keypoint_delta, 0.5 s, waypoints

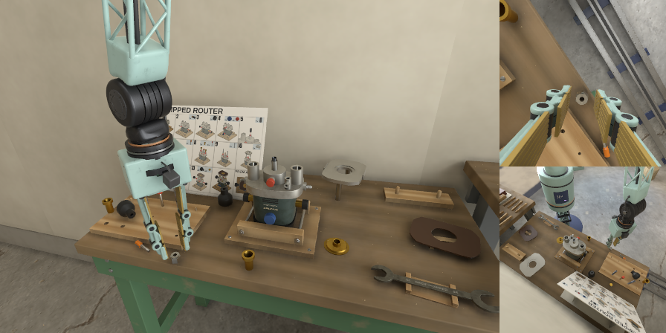R -205 452 517, 0 100 0, -85 0 -52, 40. Base. Camera 1276, -3 45 89, 100 6 0

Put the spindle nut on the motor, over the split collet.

R497536510476500486520500514 B500500500
